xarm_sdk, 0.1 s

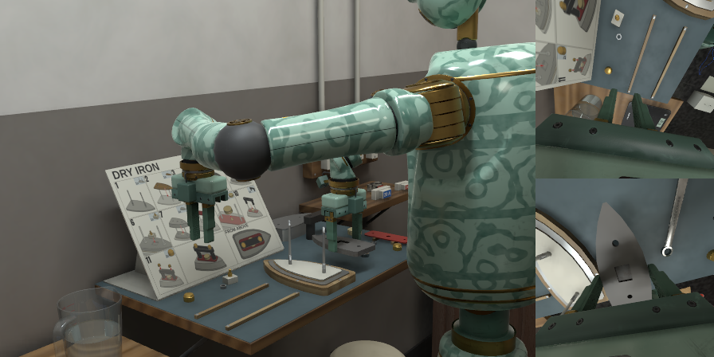R 337 -65 60, -2 0 -100, -27 -96 0, 78. L 496 280 152, -1 0 -100, -99 14 1, 28. Base. Camera -249 1285 525, 49 -84 -21, -87 -50 -3
right.set_servo_cartesian([336.5, -65.0, 60.0, 180.0, 0.9, -15.7])
right.set_gripper_position(605)
left.set_servo_cartesian([496.5, 280.0, 152.1, 179.4, 0.0, -98.1])
left.set_gripper_position(213)
base.move(0.0, 0.0, 0.0)

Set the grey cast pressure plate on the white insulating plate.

right.set_servo_cartesian([344.1, -59.9, 119.6, 180.1, 0.4, -13.0])
right.set_gripper_position(527)
left.set_servo_cartesian([496.0, 280.1, 151.7, 179.4, 0.0, -98.1])
base.move(-0.1, 0.1, 0.0)
